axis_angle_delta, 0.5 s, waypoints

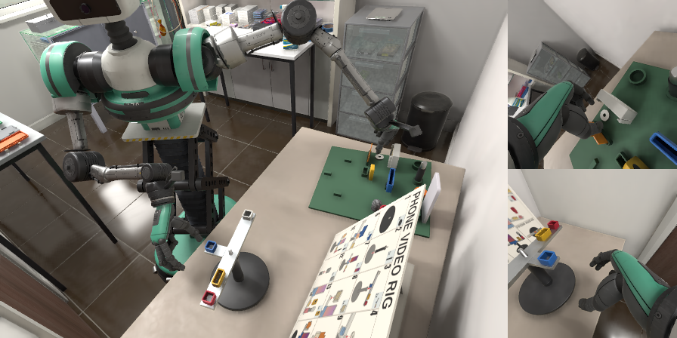R 486 198 82, 21 54 -82, 93 -36 0, 72, tips 15 3 124, 24 90 126, 6 91 125, -10 40 66, -21 39 60. L 76 775 63, -8 -9 -99, 75 -66 0, 24, tips 15 -19 124, 15 -74 125, 6 -43 74, -10 -40 66, -21 -40 60. Base. Camera 869 474 721, -73 -14 -68, -7 99 -12

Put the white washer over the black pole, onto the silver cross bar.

right position: 0.0 0.0 0.0; gripper: 7.2; thumb: 0.0 0.0 0.0; index: 0.0 0.0 0.0; middle: 0.0 0.0 0.0; ring: 0.0 0.0 0.0; little: 0.1 0.0 -0.1
left position: -0.2 0.0 -1.4; rotation: 0.12 0.04 -0.99 1.1; gripper: 2.4; thumb: 0.0 -0.2 0.0; index: 0.0 0.1 0.0; middle: 0.0 0.0 -0.1; ring: 0.0 0.0 0.0; little: 0.1 0.0 -0.1
base: 0.0 0.0 0.0
